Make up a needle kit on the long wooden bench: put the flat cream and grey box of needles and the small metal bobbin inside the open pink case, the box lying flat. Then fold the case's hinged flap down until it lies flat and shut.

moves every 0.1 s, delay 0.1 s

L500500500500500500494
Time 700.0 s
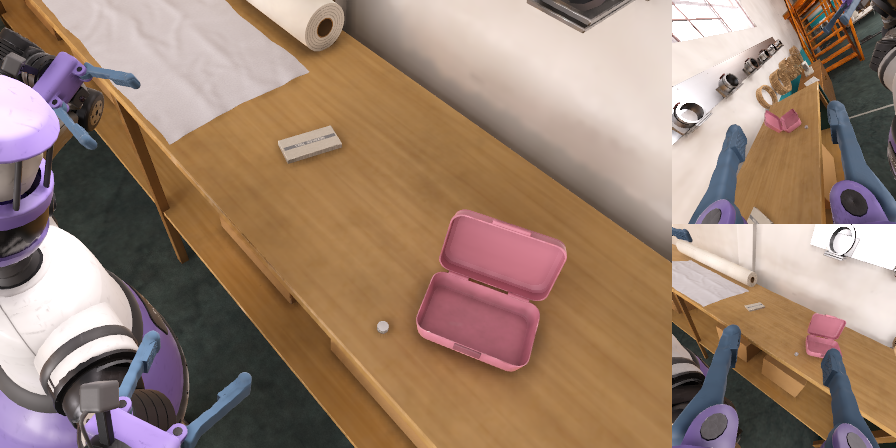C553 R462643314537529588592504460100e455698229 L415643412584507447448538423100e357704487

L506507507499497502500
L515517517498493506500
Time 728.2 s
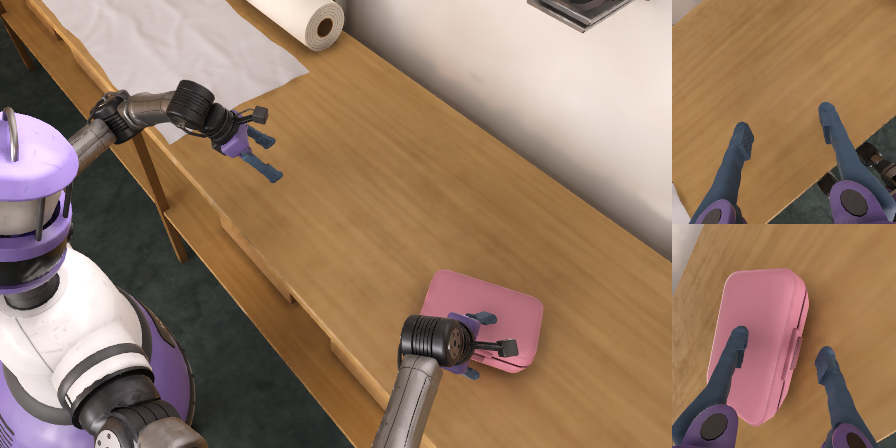C553 R562723353553579532469553421084e499680264 L468708450560579513521500402082e380708482

R497511493
R499512498
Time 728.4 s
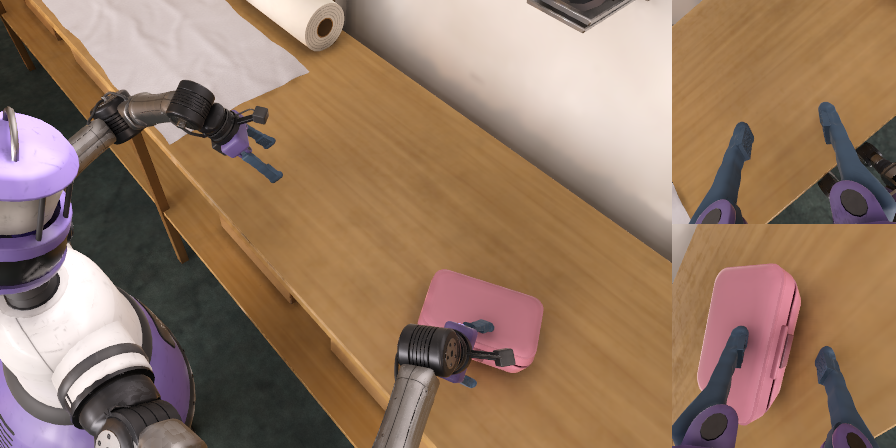C553 R561726351553579532469553421085e498682261 L468708450560579513521500402082e380708482

R500514500e501506499
R500516500
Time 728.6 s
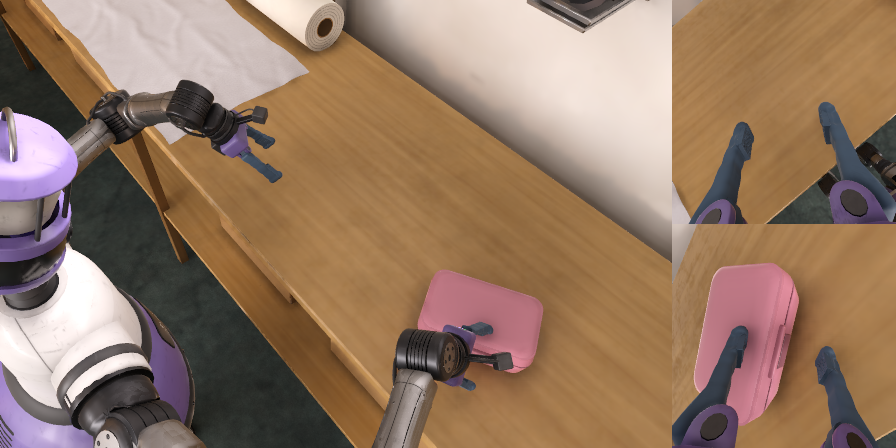C553 R561727350554578533469554422085e497683260 L468708450560579513521500402082e380708482

hold
hold
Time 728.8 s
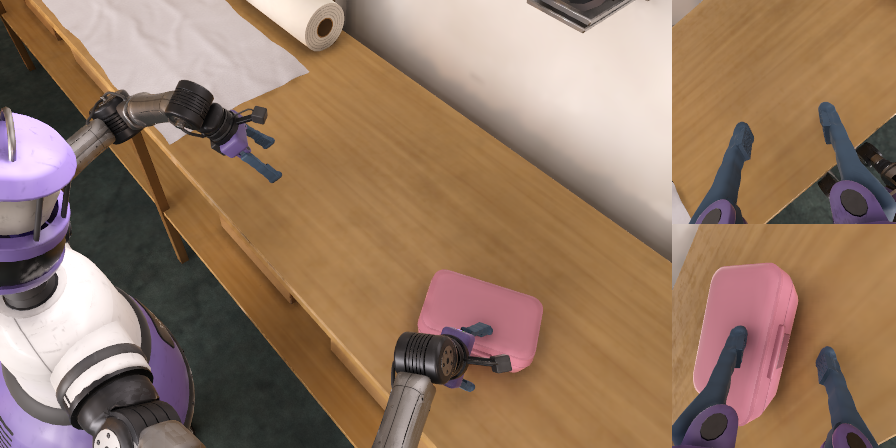C553 R561727350554577534469556423087e497685260 L467708450560579513521500402082e380708482

R500513500
hold
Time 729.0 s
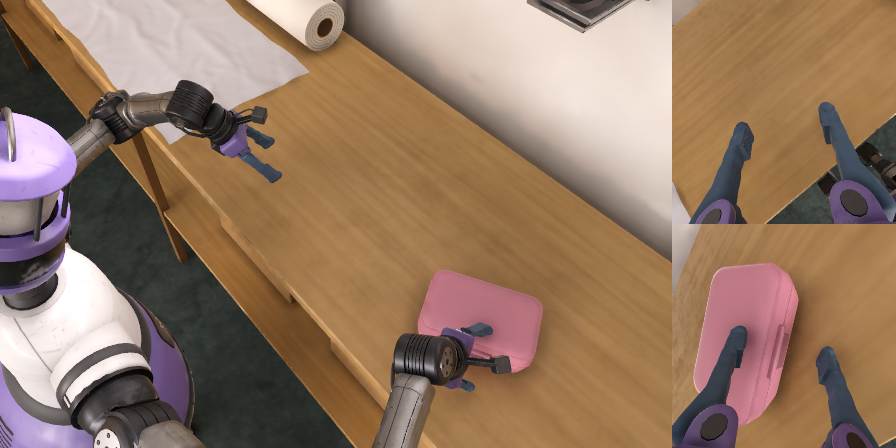C553 R561727350555576534469556423087e497685259 L467708450560579513521500402082e380708482

R500511500
R500501500
R501488499
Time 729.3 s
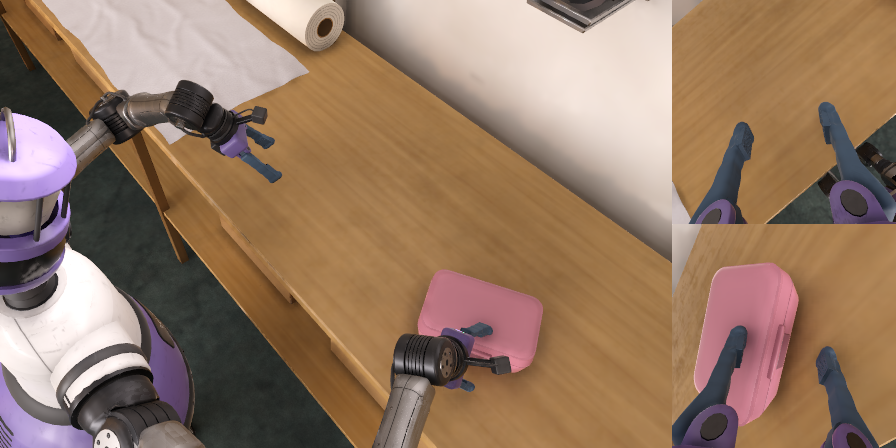C553 R561727350555576534469556423087e497685259 L467708450560579513521500402082e380708482

R502471497
R501458494
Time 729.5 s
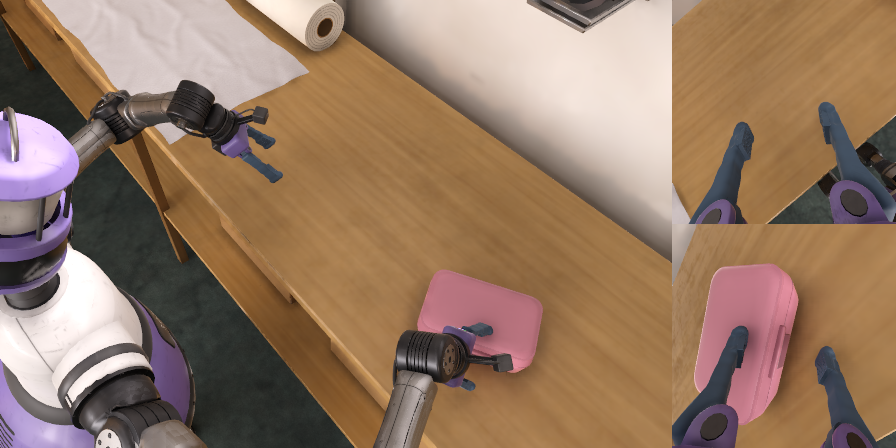C553 R562726350553578533468554422084e497684260 L468708450560579513521500402082e380708482

R501457488
R503460484
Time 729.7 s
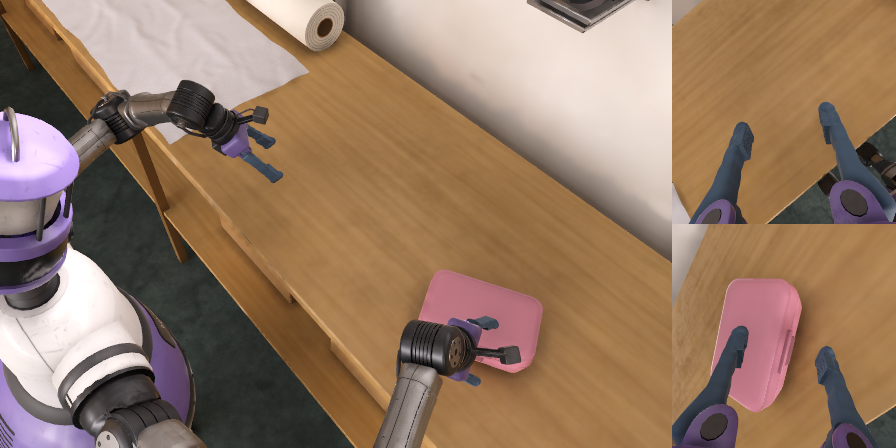C553 R562717349553579532468553422084e497682260 L468708450560579513521500402082e380708482

R504465482
R504470483e497500496
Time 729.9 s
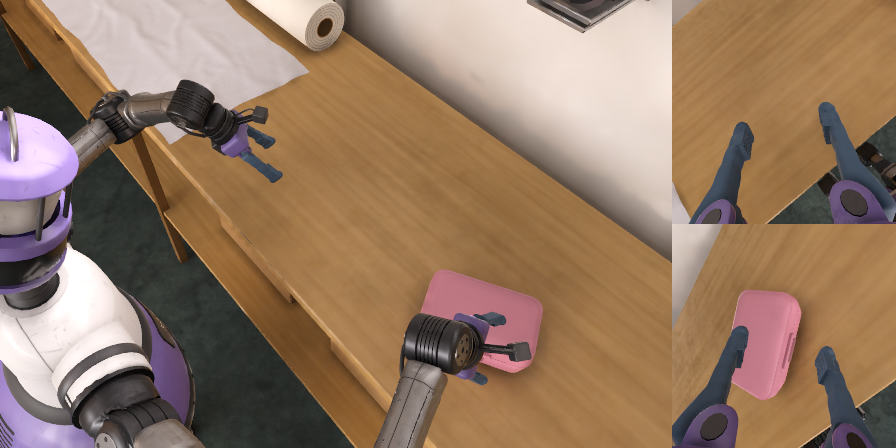C553 R562707345553579532469553421084e495680259 L468708450560579513521500402082e380708482

R503476486e498501497
R502482489
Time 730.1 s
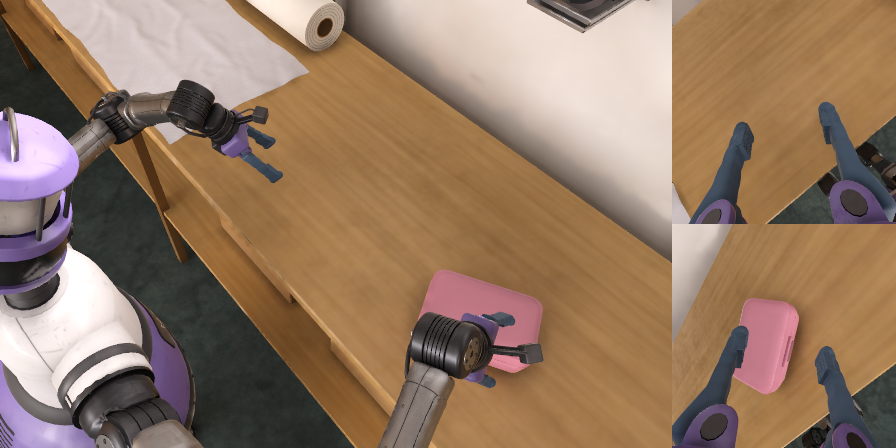C553 R563700342553579532469553421084e495680258 L468708450560579513521500402082e380708482

R501490494
hold
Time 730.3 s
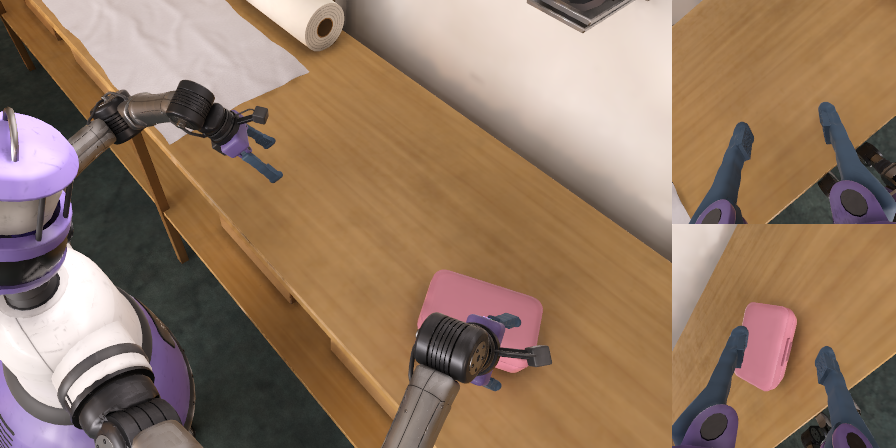C553 R564696339553579532468553421084e494680257 L468708450560579513521500402082e380708482

R501500500
hold
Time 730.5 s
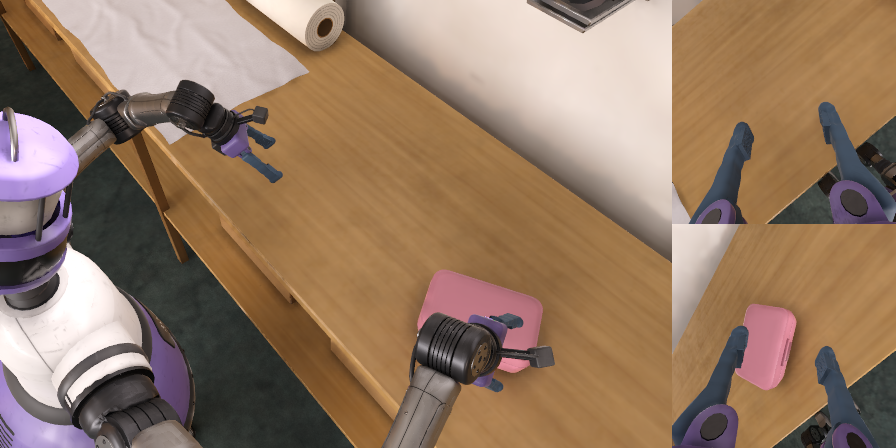C553 R564696338553579532468553421084e494680257 L468708450560579513521500402082e380708482

hold
hold
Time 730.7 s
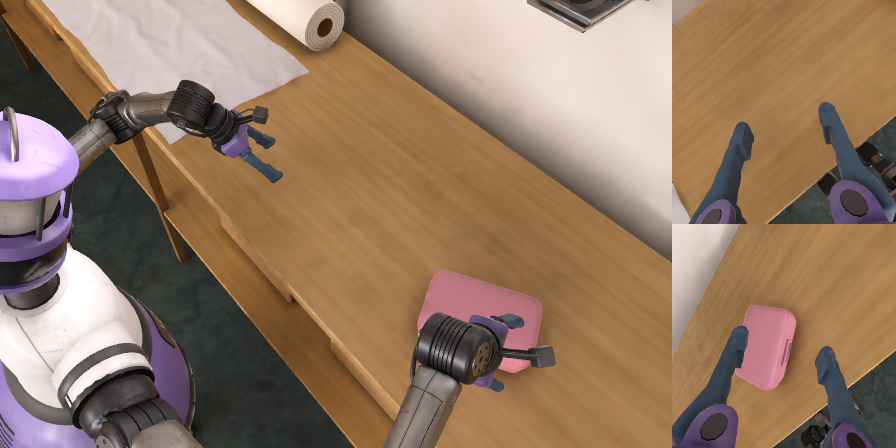C553 R564696338553579532468553421084e494680257 L468708450560579513521500402082e380708482

hold
hold
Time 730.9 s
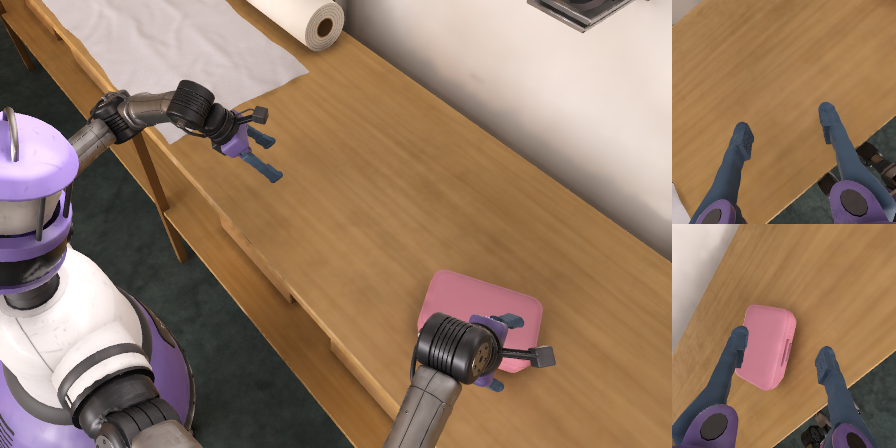C553 R564696338553579532468553421084e494680257 L468708450560579513521500402082e380708482

hold
hold
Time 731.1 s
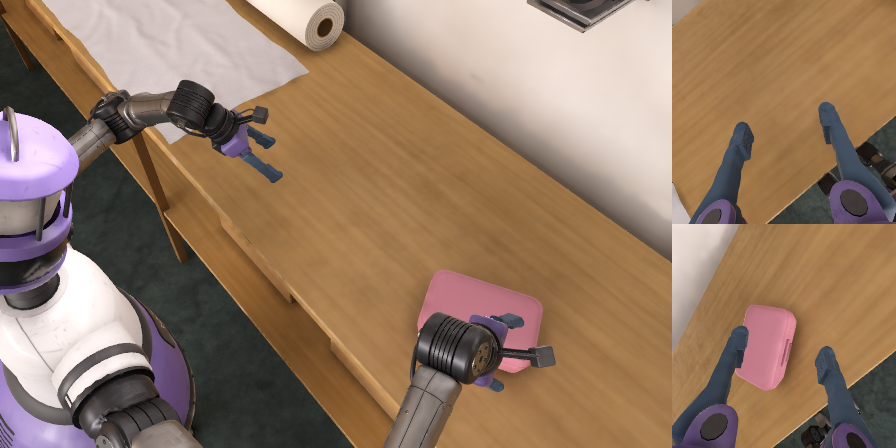C553 R564696338553579532468553421084e494680258 L468708450560579513521500402082e380708482

hold
hold
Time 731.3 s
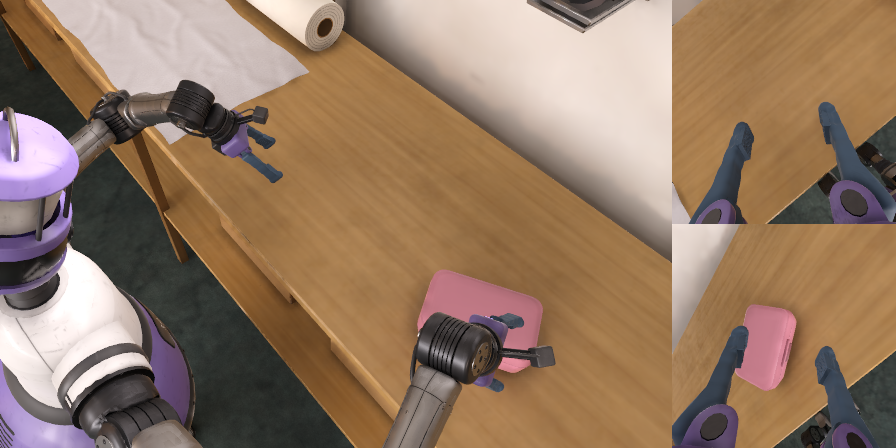C553 R564696338553579532468553421084e494680258 L468708450560579513521500402082e380708482

done
